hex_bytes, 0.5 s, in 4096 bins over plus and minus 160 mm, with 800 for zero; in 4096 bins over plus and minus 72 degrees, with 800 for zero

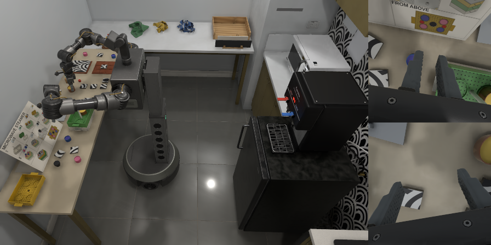R -924 1386 1587, -14 99 -8, -48 0 88, 75. L -897 1318 1171, -34 94 2, 4 0 100, 20. Base. Camera 1522, 0 76 65, 100 0 0

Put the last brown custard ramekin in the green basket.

849CE984F7C87739F050F800800800800800800D26800800800
